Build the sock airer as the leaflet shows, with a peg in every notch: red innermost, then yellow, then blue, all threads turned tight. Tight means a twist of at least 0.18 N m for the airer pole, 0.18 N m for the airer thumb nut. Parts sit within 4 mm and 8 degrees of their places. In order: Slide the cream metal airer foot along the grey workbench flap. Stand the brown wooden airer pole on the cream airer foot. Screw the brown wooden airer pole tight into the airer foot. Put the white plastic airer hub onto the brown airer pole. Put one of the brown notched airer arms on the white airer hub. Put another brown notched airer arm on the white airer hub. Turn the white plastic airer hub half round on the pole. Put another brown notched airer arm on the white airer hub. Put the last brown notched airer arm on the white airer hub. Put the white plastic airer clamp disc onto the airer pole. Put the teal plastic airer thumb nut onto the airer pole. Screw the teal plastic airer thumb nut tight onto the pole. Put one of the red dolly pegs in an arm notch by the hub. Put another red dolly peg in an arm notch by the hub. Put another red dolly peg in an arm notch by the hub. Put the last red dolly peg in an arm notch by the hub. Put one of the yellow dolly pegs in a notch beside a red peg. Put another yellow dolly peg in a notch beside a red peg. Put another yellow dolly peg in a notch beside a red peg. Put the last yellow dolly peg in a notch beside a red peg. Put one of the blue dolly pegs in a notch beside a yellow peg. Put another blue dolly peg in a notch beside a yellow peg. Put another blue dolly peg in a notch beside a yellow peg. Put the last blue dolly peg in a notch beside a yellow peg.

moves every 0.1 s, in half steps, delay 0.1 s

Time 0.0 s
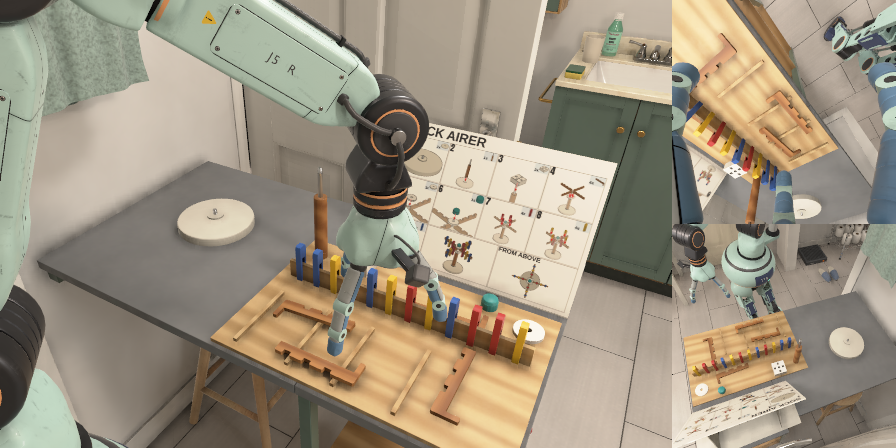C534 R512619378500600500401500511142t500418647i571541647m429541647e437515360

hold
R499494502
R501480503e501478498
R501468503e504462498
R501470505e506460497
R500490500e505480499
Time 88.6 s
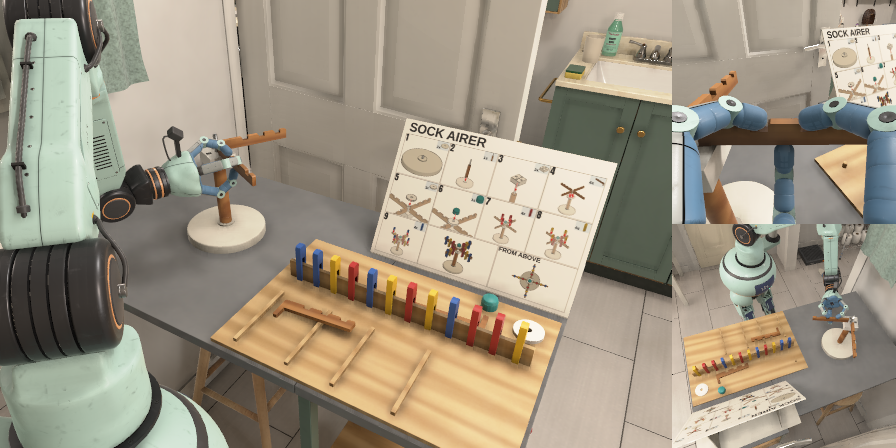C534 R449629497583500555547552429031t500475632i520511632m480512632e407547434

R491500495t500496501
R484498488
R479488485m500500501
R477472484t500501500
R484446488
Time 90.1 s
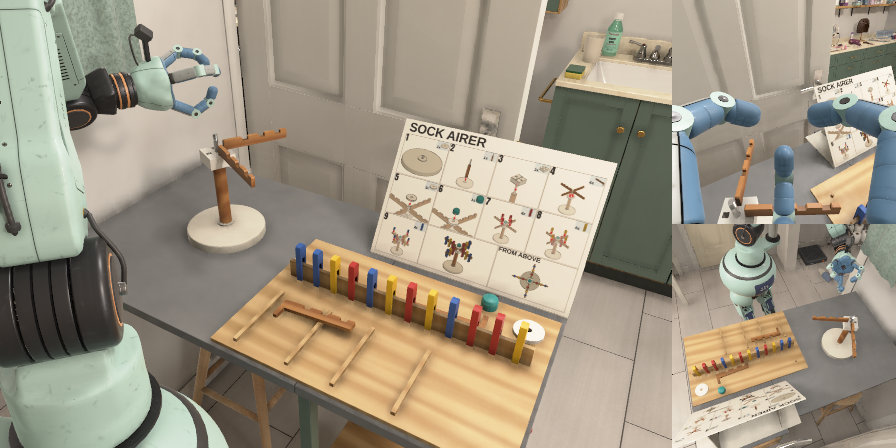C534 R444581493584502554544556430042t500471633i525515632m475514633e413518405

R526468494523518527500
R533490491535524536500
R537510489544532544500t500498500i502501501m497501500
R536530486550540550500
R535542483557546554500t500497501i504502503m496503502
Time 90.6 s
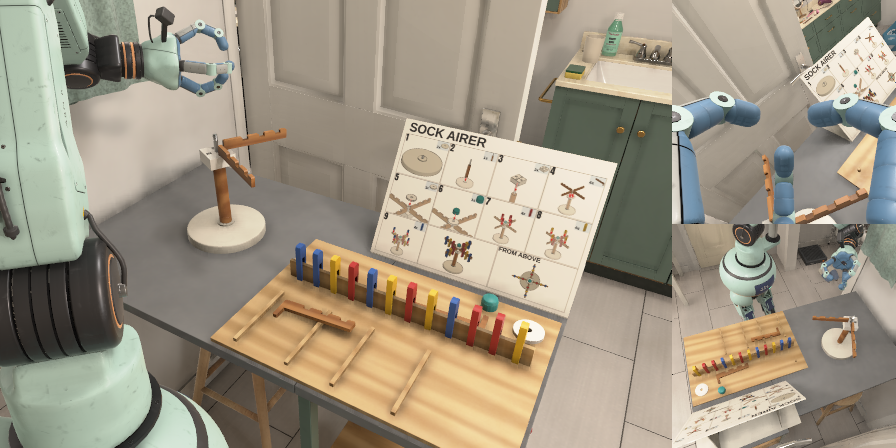C534 R452578491591517537507583445044t500470633i526515633m474515633e416515401

R531550483562552552500t500497501m497502502
R522552485561556549500t500497503i505503505m496503505
R513550489562558545500t500496505
R505548491563562543500i504503505m496502505
R499548495562564541500t500496505m497502504
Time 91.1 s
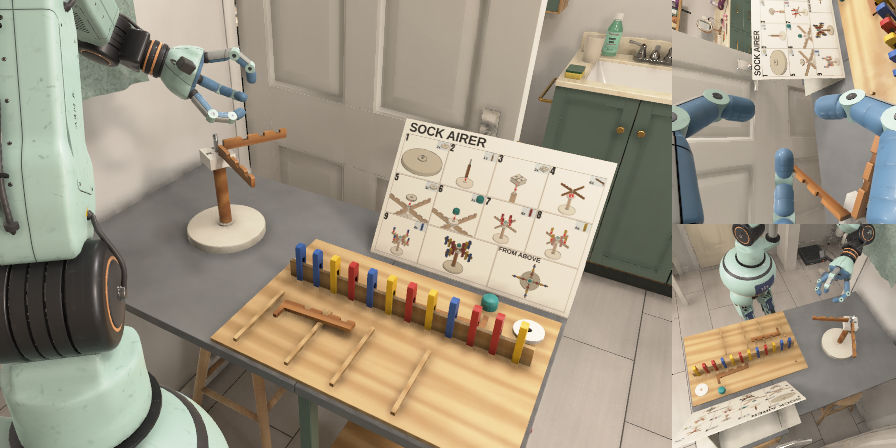C534 R458592486588547508452587511056t500465637i532518638m469518638e419518407

R496546500559566539500i503502504m497502504
R491542504557570538500t500495505i503501504m497502504
R484540507556574535500t500497503i503501504m497501504
R478536515554578534500t500495505i503502504m497502504
R476534521553580533500t500496504i503502503m497501503
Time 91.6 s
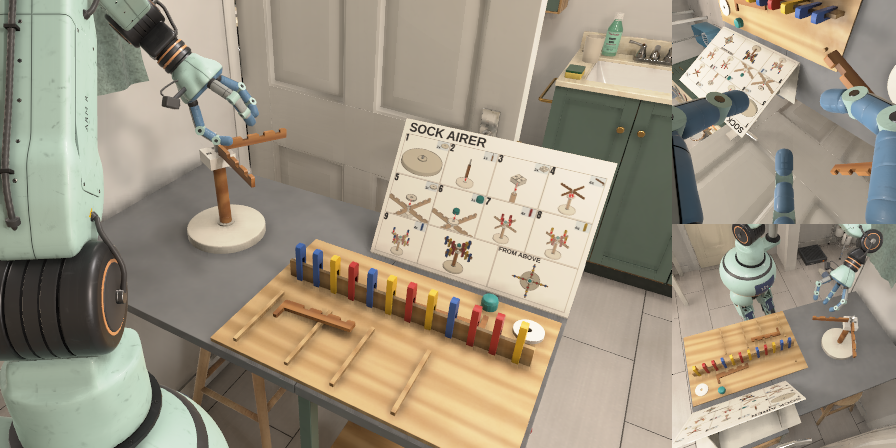C534 R455605486564576491461543582068t500459643i537521644m463521644e422522412

R475526527546580532500t500494503i503502502m497502502
R471522530544582532500t500494501i504502501m496502501
R470514536540582530500m496502500
R470510540538586531500
R470504547532584532500
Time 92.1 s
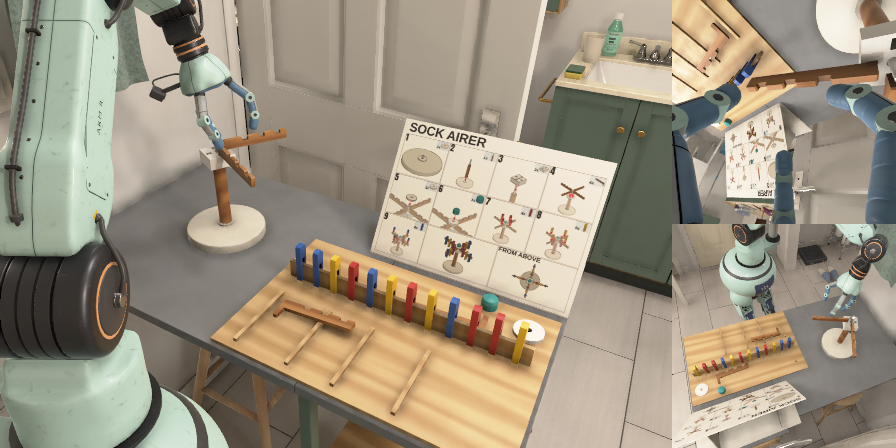C534 R446611495530595489530501595081t500451647i542524647m458524647e427526418

R472500553529582533500
R472508565522570529500
R473518570515552522500
R478526559509526512500
R486524540504508505500
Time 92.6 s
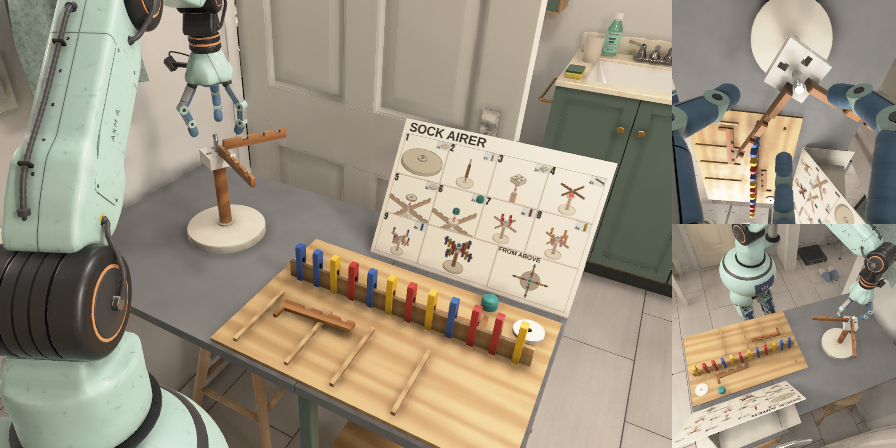C534 R437614511501600499581500559083t500451647i542524647m457525647e431533425

R493514519
hold
R500500500
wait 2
R500508500
R500518500500502500500
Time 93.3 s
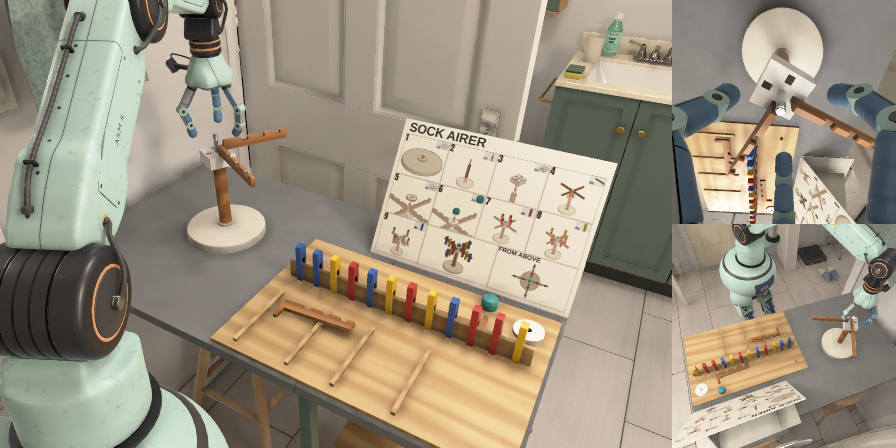C534 R436617515500600500582500558083t500451647i542524647m457525647e431538429

R500534500
R500546500
R500550500
R500548500500502500500t500505500i496498500m504498500
R500538500
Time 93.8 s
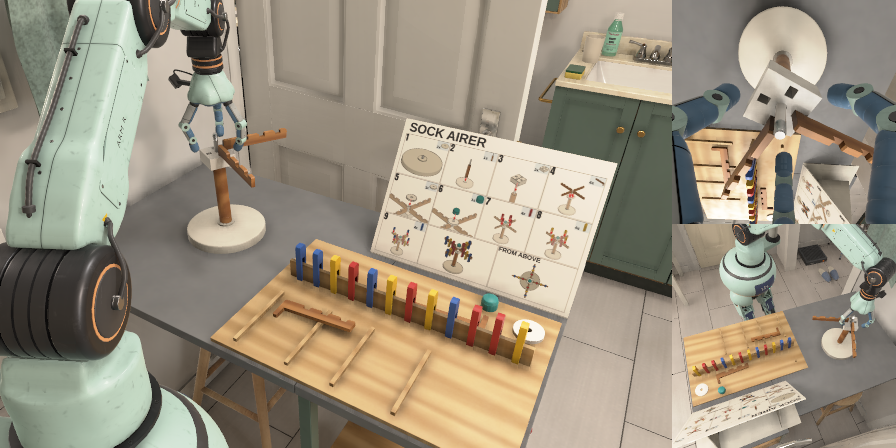C534 R436626515500600500582500557083t500451647i542524647m457525647e431540431

R500524500t500505499i496498499m504498500
R500510500t500505496i496497497m504498498
Rt500505495i496497495m504498497
Rt500505494i496497494m505497494
Rt500505494i496498494m505497494
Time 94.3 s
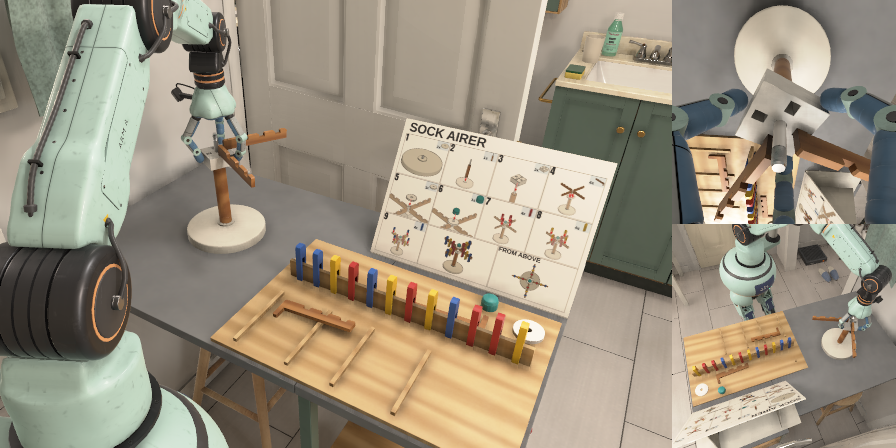C534 R436632515500600500583500556068t500459644i536521644m463522645e431542432

Rt500505495i499500500m501500500
Rt500505500i493497500m506497501
Rt500508501i487494499m512493500
Rt500511499i483491495m517491496
Rm517492495
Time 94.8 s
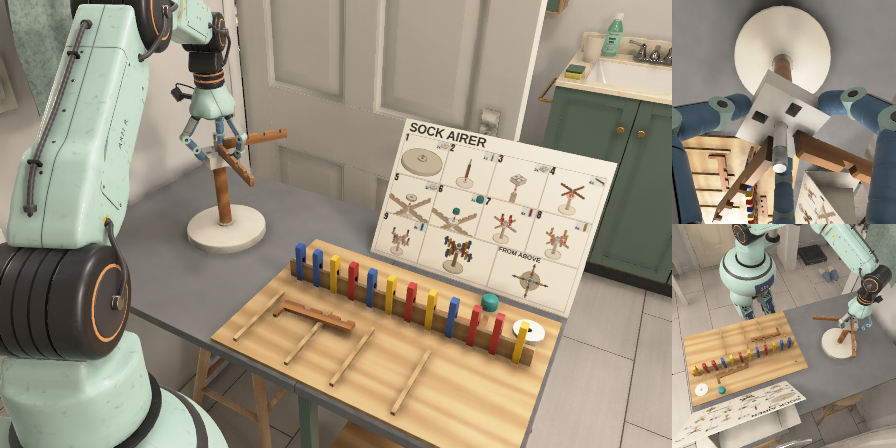C534 R436632515500600500583500556062t500462640i534519642m465520643e431542432

hold
R500500500500498500500t500511497
R500500500500490500500
R500500500500480500500
R500500500500460500500
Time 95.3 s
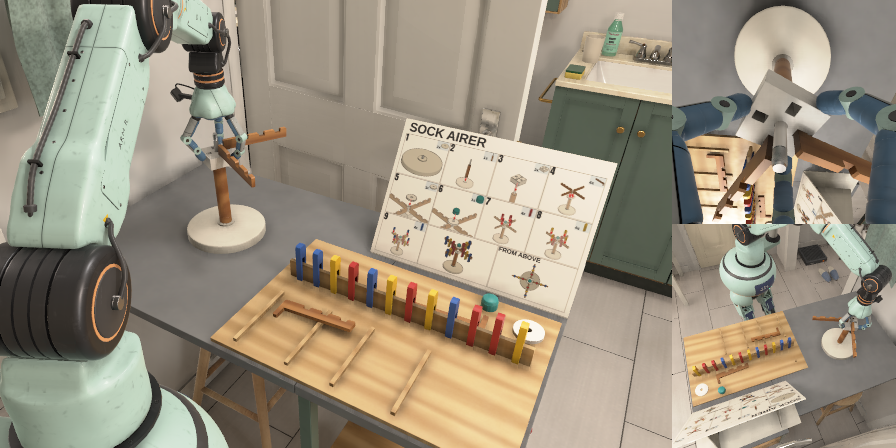C534 R436632515500600500581500559061t500463641i534518642m465519643e431542432

R499500502500440500500
R499500502500424500500
R499500502500416500500
R499500502500412500500
R497500501500410500500
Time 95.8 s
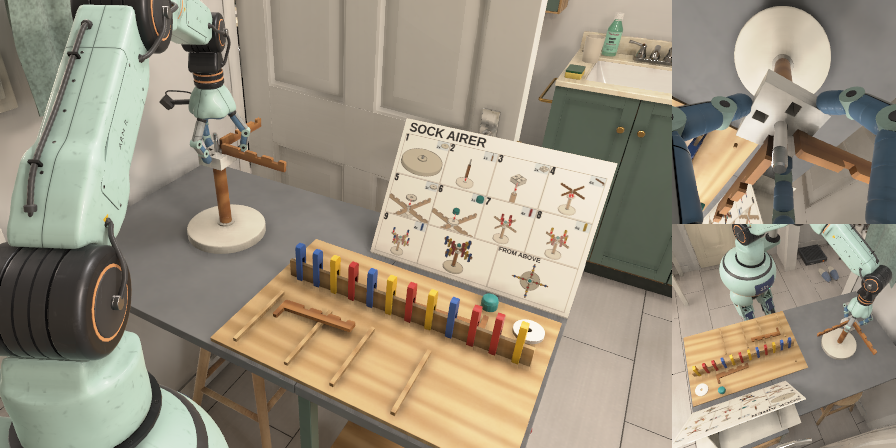C534 R435632515500600500535500594061t500463641i534518642m465519643e431542432

R498498499500410500500
R498498499500410500500
R498500499500412500500
R498500499500410500500
R498500499500408500500t500510497i484493495m517493495
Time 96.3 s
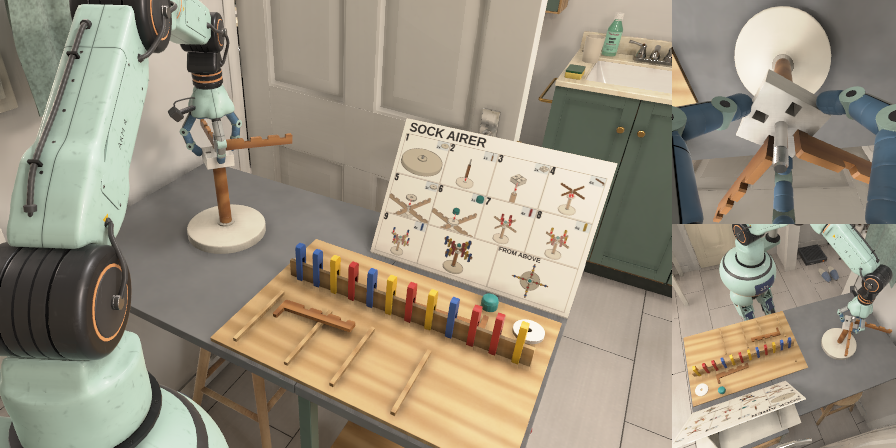C534 R435632515500600500453500588061t500463641i534518642m466519643e431542432

R498500499500410500500
R498498499500412500500
R499498497500410500500
R501500498500412500500
R501500498500412500500
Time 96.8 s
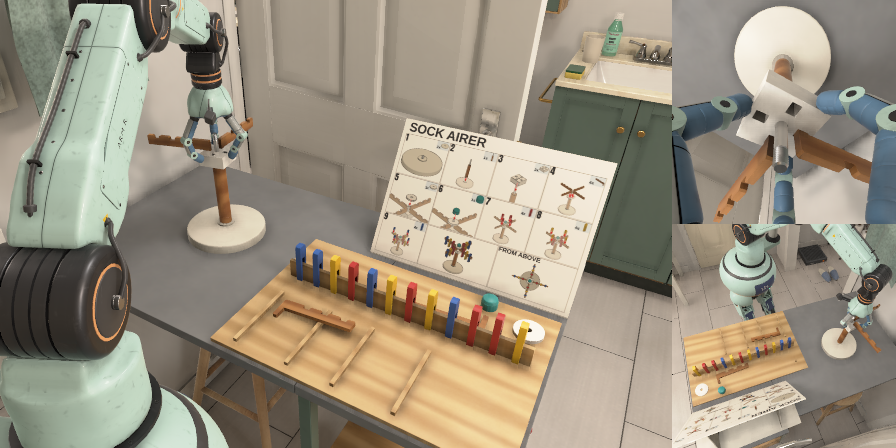C534 R434632515500600500403500523061t500463641i534519642m466520643e431542432

R499500497500420500500
R499500497500430500500
R501498498500450500500
R501498498500470500500
R501500498500486500500
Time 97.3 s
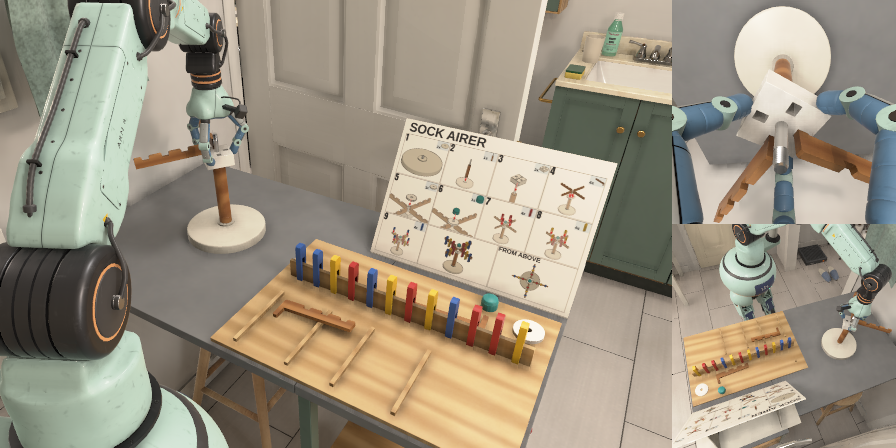C534 R435632514500600500410500456061t500463641i534519642m466520643e431541432

R500500500
hold
Ri483494495m518494495
Rt500507498i487495497m513495497
Rt500502499i496498499m505498499
Rt500499501i501500501m499500501
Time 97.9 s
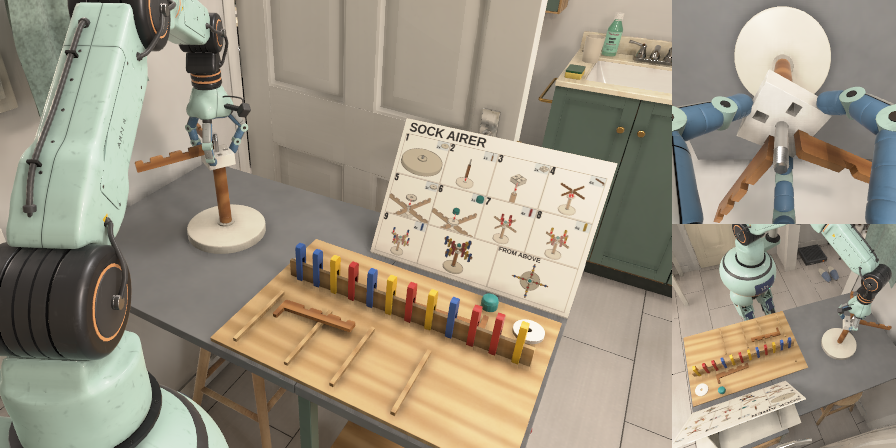C534 R435632514500600500413500450061t500463641i534519642m466520643e431541432

Rt500497504i503501504m497501503
Rt500495505i504502504m496502503
Rt500491505i506504504m494504503
Rt500493502i504503502m496502501
hold
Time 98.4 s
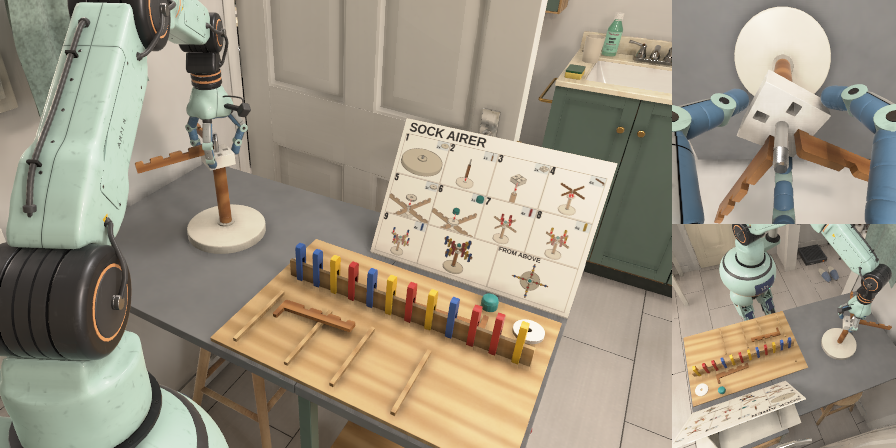C534 R435632514500600500413500450073t500457646i539521646m461522647e431541432

Rt500498500i500501500
Rt500499500
Rm500501500
hold
R500502500
hold
R500498500
R500476500
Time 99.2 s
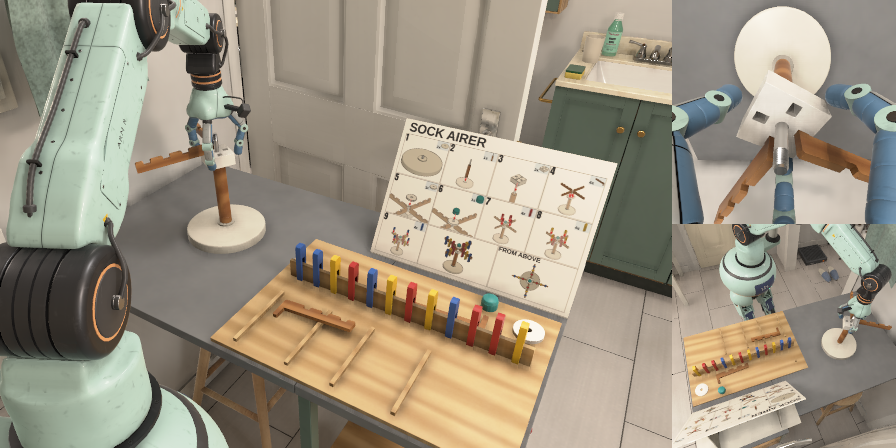C534 R435633514500600500413500450079t500452647i541523647m459524647e431541432

R500452500
R501438498
R502432497500502500500
R509440489500506500500
R516456477499510497500t500501500i499500500m501499500
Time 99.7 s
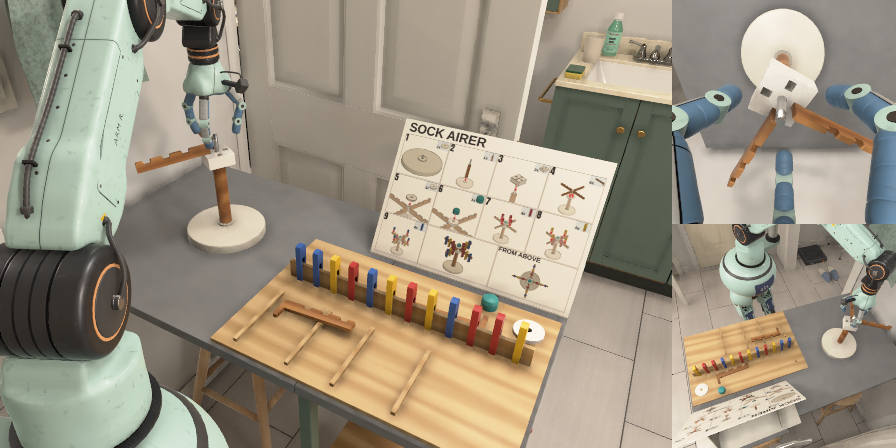C534 R435618514500600501413500452079t500452647i541523647m459524647e431537429

R528480460499512497500t500505499i494497499m506497499
R539506444498512499500t500501500i499500500m500499500
R551532428497512498500m500500499
R557552417498514496500i502501500m498501500
R560562412498516496500
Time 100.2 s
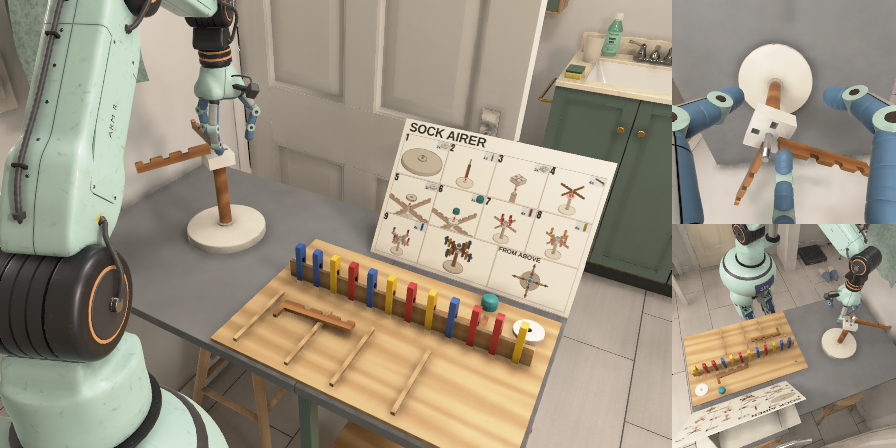C534 R445619499502600499408502462075t500454647i539523647m460523646e434528419

R561562411497514498500
R562564409498514499500
R564566410499514497500
R564564410498514496500
R563566407497516498500
